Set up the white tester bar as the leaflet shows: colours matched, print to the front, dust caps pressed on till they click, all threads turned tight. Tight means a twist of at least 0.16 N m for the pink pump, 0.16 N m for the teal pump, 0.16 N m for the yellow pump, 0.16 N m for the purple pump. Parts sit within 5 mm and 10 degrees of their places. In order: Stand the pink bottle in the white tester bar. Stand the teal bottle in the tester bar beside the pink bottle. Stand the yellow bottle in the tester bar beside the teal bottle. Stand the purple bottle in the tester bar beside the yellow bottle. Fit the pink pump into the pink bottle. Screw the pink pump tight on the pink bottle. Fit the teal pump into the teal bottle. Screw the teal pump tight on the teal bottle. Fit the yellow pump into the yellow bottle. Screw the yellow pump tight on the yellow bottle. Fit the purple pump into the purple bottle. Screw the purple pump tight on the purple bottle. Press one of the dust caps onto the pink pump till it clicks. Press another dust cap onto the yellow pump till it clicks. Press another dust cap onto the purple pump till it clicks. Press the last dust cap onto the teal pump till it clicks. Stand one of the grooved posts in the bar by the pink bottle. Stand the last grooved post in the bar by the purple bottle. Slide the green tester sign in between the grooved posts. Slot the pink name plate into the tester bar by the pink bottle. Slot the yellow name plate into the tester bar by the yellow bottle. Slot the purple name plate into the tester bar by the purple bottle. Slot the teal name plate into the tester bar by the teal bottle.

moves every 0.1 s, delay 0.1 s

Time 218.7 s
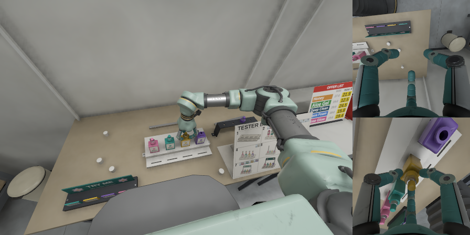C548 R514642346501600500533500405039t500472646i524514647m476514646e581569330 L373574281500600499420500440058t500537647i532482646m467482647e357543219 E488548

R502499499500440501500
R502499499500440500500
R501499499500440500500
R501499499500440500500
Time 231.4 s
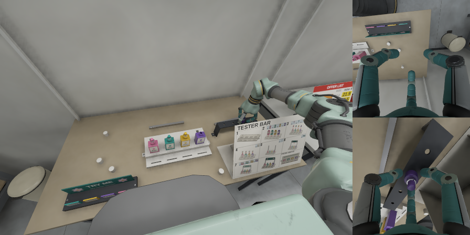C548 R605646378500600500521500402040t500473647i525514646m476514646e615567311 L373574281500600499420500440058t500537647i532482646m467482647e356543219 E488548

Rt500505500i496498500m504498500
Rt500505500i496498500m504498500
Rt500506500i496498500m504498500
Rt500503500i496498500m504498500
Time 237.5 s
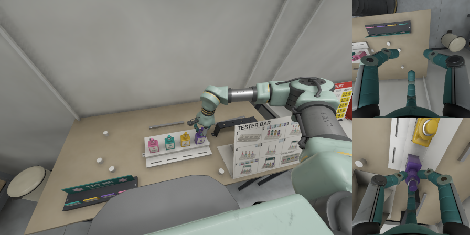C548 R536638350498600500505500600024t500483646i519511646m483511646e599558324 L373574281500600499420500440058t500537647i532482646m467482647e357543219 E488548

R501503499
R501504499
R501505499
R501504499
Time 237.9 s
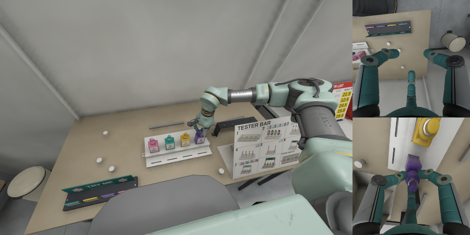C548 R536639350498600500505500600024t500483646i519511646m483511646e599558324 L373574281500600499420500440058t500537647i532482646m467482647e357543219 E488548

R501502499
R501500499501500500500
hold
hold
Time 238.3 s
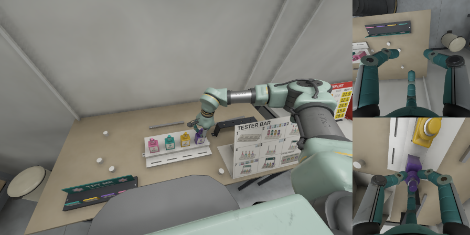C548 R536641350498600500505500600024t500483646i519511646m483511646e599559324 L373574281500600499420500440058t500537647i532482646m467482647e357543219 E488548

hold
R501500500500516500500
R500500499500533500500
R500500499500548500500
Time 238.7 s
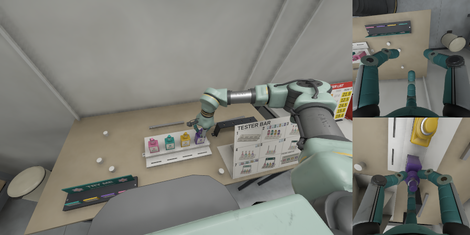C548 R536641350499600501516499599024t500483646i519511646m483511646e599559324 L373574281500600499420500440058t500537647i532482646m467482647e357543219 E488548

R500501499500555500500
R500500500500559500500i482493491
R500500500500560500500
R500500500500561500500
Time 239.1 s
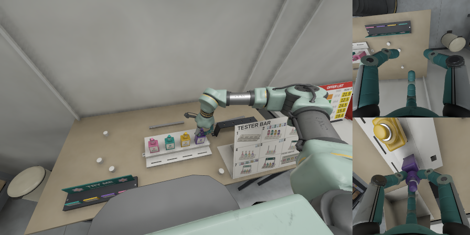C548 R535641350500600501575499566024t500483646i519511646m483511646e599563323 L373574281500600499420500440058t500537647i532482646m467482647e357543219 E488548

R500501500500560500500
R501501500501560500500
R501500500501560500500
R501500500500560500500
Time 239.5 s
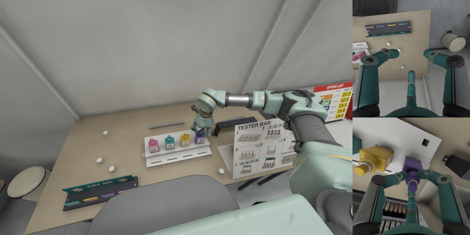C548 R535641350501600502600499495024t500483646i519511646m483511646e599568323 L373574281500600499420500440058t500537647i532482646m467482647e357543219 E488548

R501501500500560500500
R502500500500560500500
R502500500500560500500
R502500500500560500500
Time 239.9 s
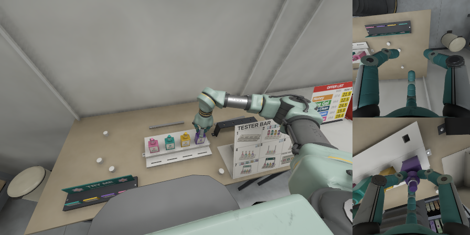C548 R535641351502600501568499427024t500483646i519511646m483511646e598573322 L373574281500600499420500440058t500537647i532482646m467482647e357543219 E488548

R502500500500560500500
R502500500500560500500t501510496i481493491m515492493e497519495
R502500499500560500500
R502500499500560500500
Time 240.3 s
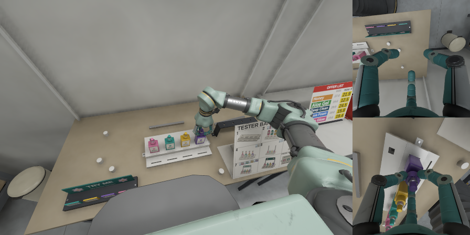C548 R535641351502600499498499400024t500483646i519511646m483511646e598579320 L373574281500600499420500440058t500537647i532482646m467482647e357543219 E488548

R502501499500560500500e497512497
R502501499500559500500
R502500498500559500500e499505499
R502500498500560500500e500502499
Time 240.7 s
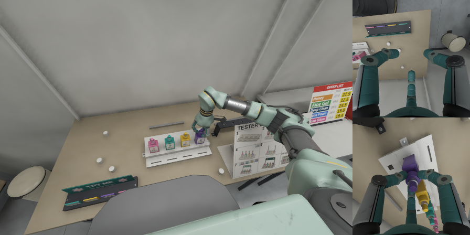C548 R536641351501600498436499423024t500483646i519512646m482511646e597584318 L373574281500600499420500440058t500537647i532482646m467482647e356543219 E488548

R502501498500559500500
R502500498500555500500e500502499
R502501498500547500500
R502500499500530500500
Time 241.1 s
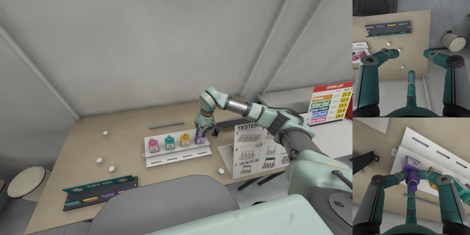C548 R536641351500600498400499495024t500483646i519512646m482510646e598585317 L373574281500600499420500440058t500537647i532482646m467482647e357543219 E488548

R501500499
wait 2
Rt501507497i486494494m512495495
Rt500502499i495498498m504498498
Rt500499500i501500500m499500500
Rt500498500i502501500m498501500
Rt500497500i502502500m498502500
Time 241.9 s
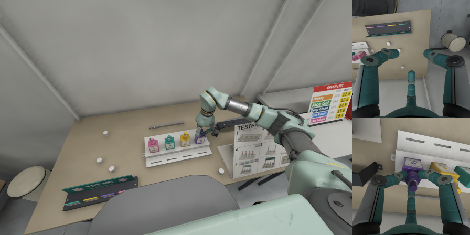C548 R536641351499600498401500514026t500482646i520512646m481511646e598586317 L373574282500600499420500440058t500537647i532482646m467482647e357543219 E488548

Rt500496500i503502500m497502500
Rt500492500i505503500m495503500
R501499499500500500500i503501500m497502500
Ri501499500
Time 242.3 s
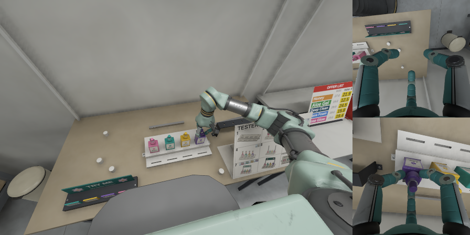C548 R536641351499600498401500514036t500476646i523515646m478513646e598586317 L373574281500600499420500440058t500537647i532482646m467482647e357543219 E488548

hold
R501498499500497500500
R500497499501484500500
R499496498502468500500
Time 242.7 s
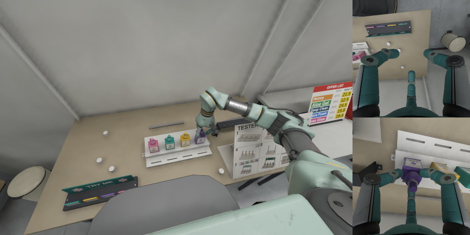C548 R536641351500600498401500513040t500472646i524514646m476514646e598586317 L373574281500600499420500440058t500537647i532482646m467482647e357543219 E488548

R499496498502453500500
R500498498501445500500
R501499499500442500500
R501499499500441500500
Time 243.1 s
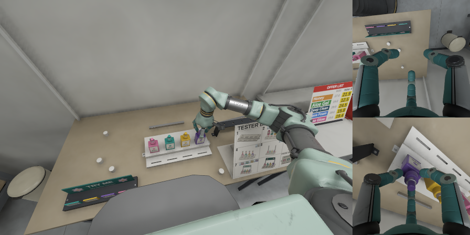C548 R536641350500600500408500462040t500472646i524514646m476514646e599581319 L373574281500600499420500440058t500537647i532482646m467482647e357543219 E488548

R501498500500441500500
R501499499500440500500
R501499499500440500500
R501499499500440500500
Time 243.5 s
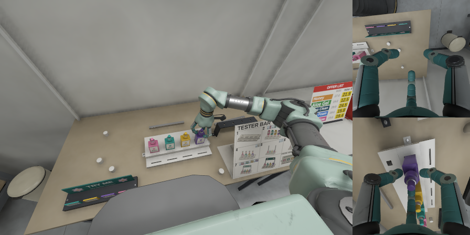C548 R536641351500600500459500409040t500472646i524514646m476514646e599575320 L373574281500600499420500440058t500537647i532482646m467482647e357543219 E488548

R501498499500441500500
R501499499500441500500
R501499499500440500500
R501499499500440500500
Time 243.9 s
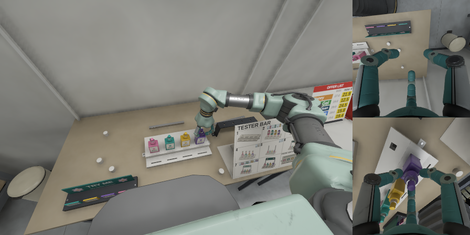C548 R536641350500600500534500406040t500472646i524514646m476514646e599570322 L373574281500600499420500440058t500537647i532482646m467482647e357543219 E488548

R501498499499440500500
R501498499499441500500
R501499500500441500500
R501499499500440501500
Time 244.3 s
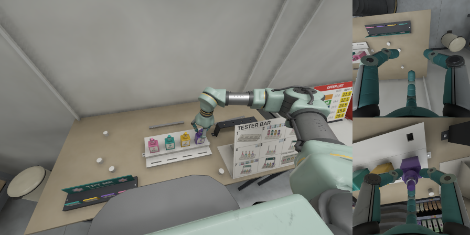C548 R536641350501600500590499456040t500472646i524514646m476514646e598565323 L373574281500600499420500440058t500537647i532482646m467482647e357543219 E488548

R501499499500440501500
R501498499500440500500
R501499499500440500500
R501499499500440500500
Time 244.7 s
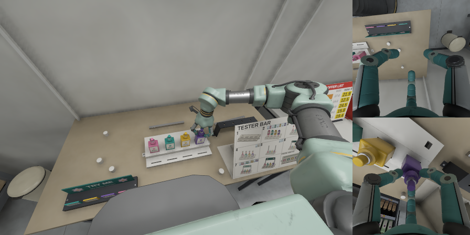C548 R536641350500600500595500531040t500472646i524514646m476514646e598560324 L373574281500600499420500440058t500537647i532482646m467482647e357543219 E488548

R501499499500441500500
R501499499500442500500
R501499499500446500500
R501499499500453500500
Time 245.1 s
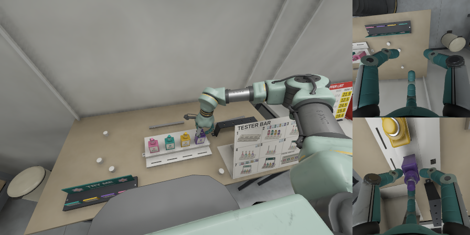C548 R536641350500600500547500588040t500472646i524514646m476514646e596556325 L373574281500600499420500440058t500537647i532482646m467482647e357543219 E488548

R501499499500470500500
R501499499500486500500
hold
hold
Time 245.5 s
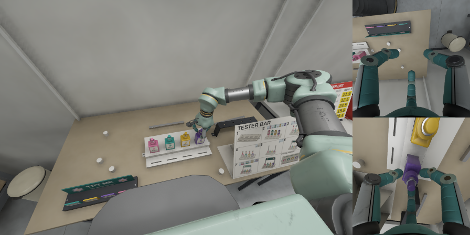C548 R536641350500600500506500600040t500472646i524514646m476514646e596553326 L373574281500600499420500440058t500537647i532482646m467482647e357543219 E488548

hold
Rt500504500i496498500m503498500
hold
Rt500504500
Rt500504500i496498500m503498500
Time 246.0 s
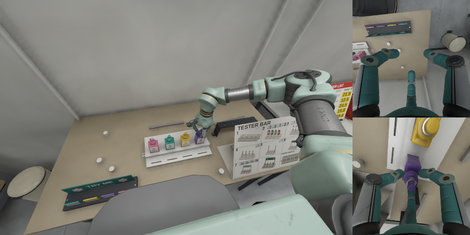C548 R536641350500600500505500600034t500475646i522512646m478513646e596553326 L373574281500600499420500440058t500537647i532482646m467482647e357543219 E488548

Rt500504500
Rt500504500i496498500m503498500
Rt500499500i499499500m503498500
Rt500501500m500499500
Rt500507497i492495496m507495496
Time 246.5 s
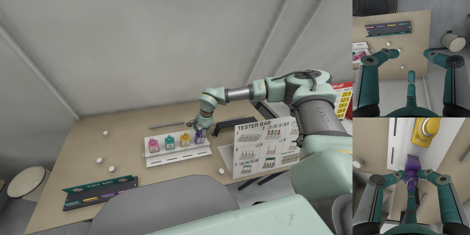C548 R536641350500600500505500600028t500478647i519511647m481511647e596553326 L373574281500600499420500440058t500537647i532482646m467482647e357543219 E488548

Rt500514494i484491492m515492492
Rt500517492i480489488m519489489
Ri481489489
R501498499500509500500t500515493
R501499499500524500500
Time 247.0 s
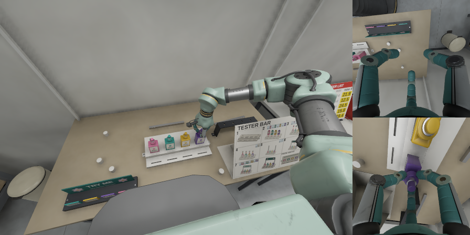C548 R536641350500600500505500600024t500481646i517510646m483511645e596553326 L373574281500600499420500440058t500537647i532482646m467482647e357543219 E488548

R501499500500540500500
R502500500500551500500
R502499499500557500500
R502499499501559500500
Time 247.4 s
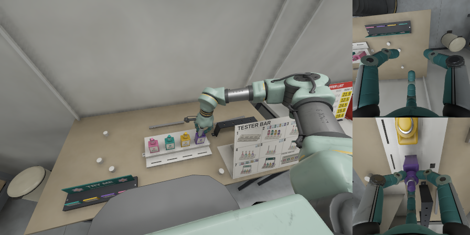C548 R536641351501600500546500589024t500481646i517510646m483510645e596556326 L373574281500600499420500440058t500537647i532482646m467482647e357543219 E488548

R501499499501560500500
R501499499501560500500
R501499499500560500500
R501499499500560500500
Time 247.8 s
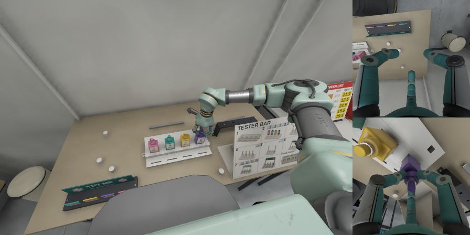C548 R536641351500600500591500541024t500481646i517510646m483510645e598560324 L373574281500600499420500440058t500537647i532482646m467482647e357543219 E488548

R501499499500560500500
R501500499500560500500
R501500499501560500500
R501499499501560500500
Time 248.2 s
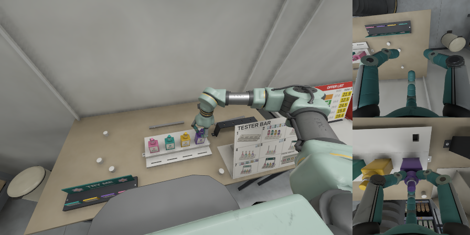C548 R536641350500600499590500457024t500481646i517510646m483510645e599565323 L373574281500600499420500440058t500537647i532482646m467482647e357543219 E488548

R501499498500560500500
R501499499500560500500
R501499499500560500500
R501499499500559500500
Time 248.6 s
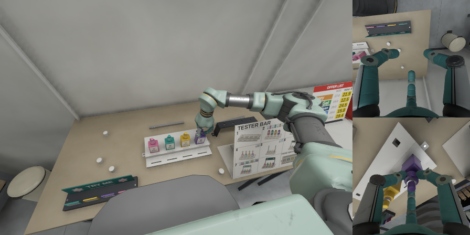C548 R536641350500600500535500406024t500481646i517510646m483510645e599570322 L373574281500600499420500440058t500537647i532482646m467482647e357543219 E488548

R501499499500559500500
R501499499500560500500
R500499499500560500500
R501499499500560500500
